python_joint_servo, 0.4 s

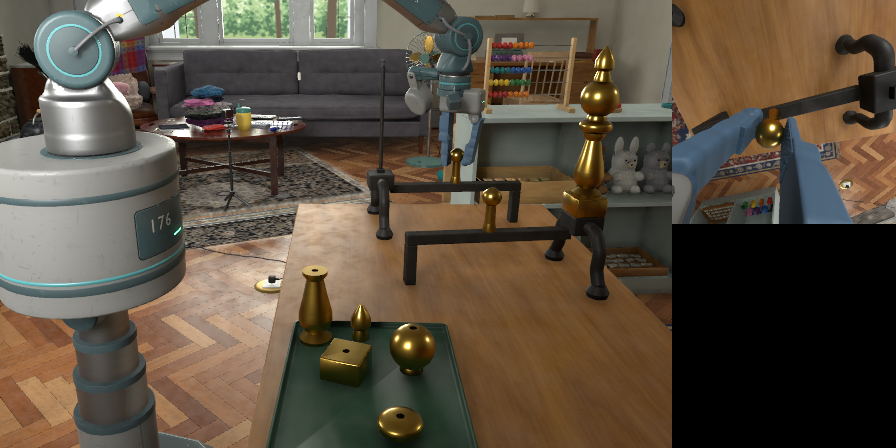R joints -31 57 66 0 57 -48, 631 363 138, 0 0 -100, -98 18 0, 28. Torso joints 247. Base. Camera 765 -894 439, -28 90 -34, 96 29 0
arm.servo_j([-0.544, 0.997, 1.150, 0.000, 0.996, -0.843])
arm.gripper.move(0.028)
torso.move(0.247)
base.move(0.000, 0.000, 0.000)

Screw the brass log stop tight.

arm.servo_j([-0.550, 1.012, 1.118, -0.001, 1.007, -0.298])
arm.gripper.move(0.000)
